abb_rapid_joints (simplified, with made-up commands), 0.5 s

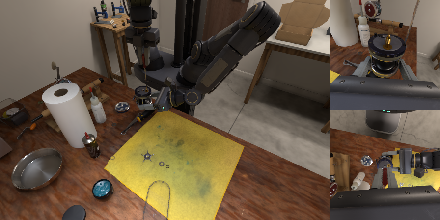R joints -59 36 -15 74 -5 85 31, 381 90 247, 0 0 -100, -27 96 0, 11. L joints 42 34 27 125 65 41 27, 412 99 73, 30 -89 -34, -95 -32 0, 69. Torso joints 529. Base. Camera 863 514 594, -60 -41 -69, -56 83 0
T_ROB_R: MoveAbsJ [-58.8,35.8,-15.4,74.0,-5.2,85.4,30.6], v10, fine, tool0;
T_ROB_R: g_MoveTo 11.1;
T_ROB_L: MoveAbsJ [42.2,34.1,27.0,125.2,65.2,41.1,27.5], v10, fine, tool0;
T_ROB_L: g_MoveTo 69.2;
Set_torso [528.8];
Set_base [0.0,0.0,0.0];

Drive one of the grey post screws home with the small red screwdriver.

T_ROB_R: MoveAbsJ [-49.7,35.1,-1.0,73.7,-12.5,86.4,-33.1], v150, fine, tool0;
T_ROB_R: g_MoveTo 0.0;
T_ROB_L: MoveAbsJ [42.2,34.1,27.0,125.2,65.2,41.2,27.4], v10, fine, tool0;
T_ROB_L: g_MoveTo 59.4;
